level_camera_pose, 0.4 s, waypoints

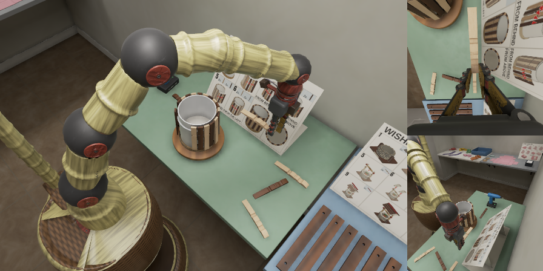R 246 830 580, 0 100 0, 69 0 72, 19. Base. Camera 1001, 0 83 55, 100 0 0
R561708395500600500569500572019 B500500500

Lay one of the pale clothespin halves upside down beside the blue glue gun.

R560680406501600499566500575018
